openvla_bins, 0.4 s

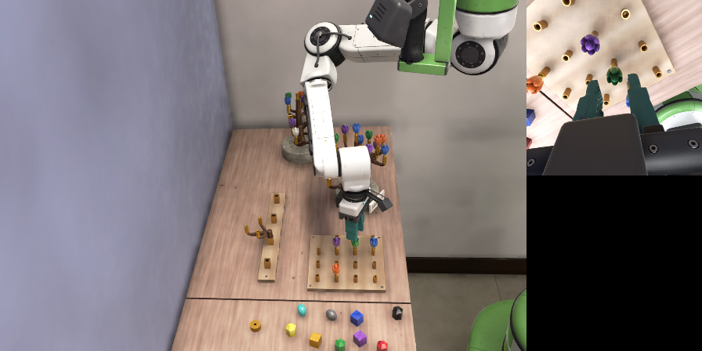R 242 146 1516, 10 79 60, 49 -57 66, 32. Base. Camera 1149, -10 -79 -60

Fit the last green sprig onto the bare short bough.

130 136 134 128 128 128 86 128 128 128
